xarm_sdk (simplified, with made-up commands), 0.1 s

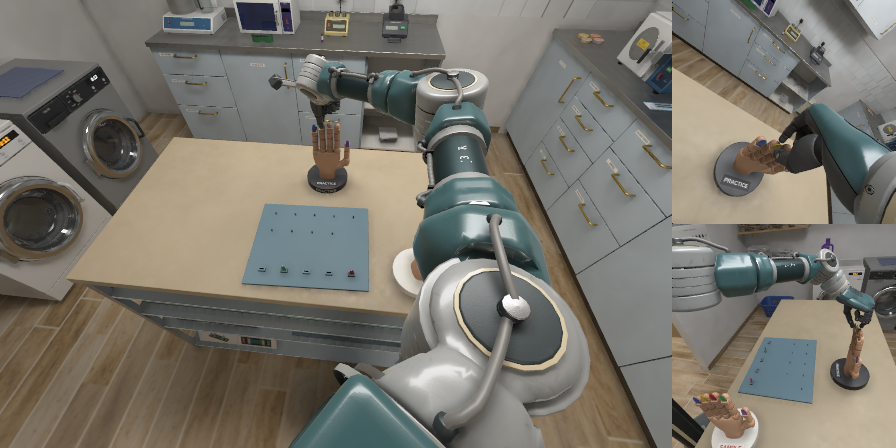R 641 -572 249, 6 -8 -99, 57 -82 10, 3, tips 15 34 124, 16 60 125, 7 44 68, -10 41 62, -22 40 57. Base. Camera 105 -61 715, 41 -44 -80, -73 -68 0
arm.set_servo_cartesian([641.0, -571.7, 248.8, 174.1, -0.1, 34.7])
arm.set_gripper_position(28)
arm.move_thumb(15.3, 33.9, 124.0)
arm.move_index(15.7, 60.5, 125.2)
arm.move_middle(6.6, 43.7, 68.3)
arm.move_ring(-10.3, 41.1, 62.4)
arm.move_little(-21.7, 39.9, 56.6)
base.move(0.0, 0.0, 0.0)

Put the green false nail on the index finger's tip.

arm.set_servo_cartesian([641.0, -571.7, 248.9, 174.1, -0.2, 34.7])
arm.set_gripper_position(36)
arm.move_thumb(15.3, 33.3, 124.1)
arm.move_index(15.5, 60.4, 125.1)
arm.move_middle(6.5, 43.5, 73.0)
arm.move_ring(-10.3, 40.6, 65.2)
arm.move_little(-21.0, 39.7, 57.9)
base.move(0.0, -0.1, 0.0)
